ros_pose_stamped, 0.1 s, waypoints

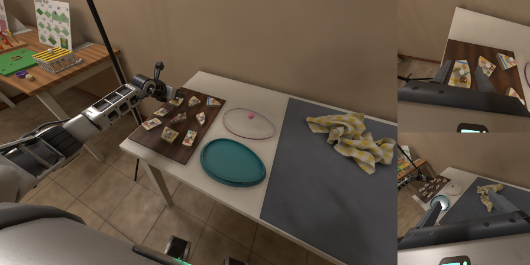R 325 -406 385, 75 49 -44, 54 -84 0, 110. L 652 292 59, 76 -18 -62, -23 -97 0, 56. Base. Head 17 49. Camera 114 23 476, 62 19 -76, 29 -96 0
right_pose: {position: {x: 0.3253, y: -0.4056, z: 0.3850}, orientation: {x: -0.815, y: -0.240, z: -0.507, w: 0.149}}
right_gripper: {position: 0.1100}
left_pose: {position: {x: 0.6524, y: 0.2923, z: 0.0587}, orientation: {x: 0.895, y: -0.107, z: 0.431, w: 0.049}}
left_gripper: {position: 0.0563}
base: {forward: 0.0000, left: 0.0000, turn_left: 0.000}
head: {pan: 0.294, tilt: 0.860}

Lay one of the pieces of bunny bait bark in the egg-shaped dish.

right_pose: {position: {x: 0.3258, y: -0.4051, z: 0.3850}, orientation: {x: -0.815, y: -0.240, z: -0.507, w: 0.149}}
left_pose: {position: {x: 0.6520, y: 0.2922, z: 0.0567}, orientation: {x: 0.895, y: -0.106, z: 0.431, w: 0.049}}
left_gripper: {position: 0.0323}
base: {forward: 0.0000, left: 0.0000, turn_left: 0.001}
head: {pan: 0.279, tilt: 0.855}
